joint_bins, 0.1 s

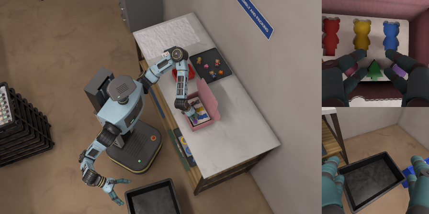R joints -29 25 79 141 88 -89 58, 318 -445 936, 84 13 -53, 27 -94 19, 112, tips 19 -66 131, 19 66 131, -19 66 131, -19 -66 131. L joints -39 137 42 129 -93 73 40, 438 236 859, 34 31 -89, 80 -59 10, 30, tips 19 23 131, 19 -23 131, -19 -22 130, -19 23 131. Torso joints 543. Base. Camera 668 -530 2519, -25 38 -89, 87 49 -3

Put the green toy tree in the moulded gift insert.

128 128 128 128 128 128 128 255 128 128 128 128 128 128 128 128 128 128 128 128 137 130 125 128 136 127 124 70 128 128 128 128 128 128 128 127 128 128 128 128 128 128 128 128
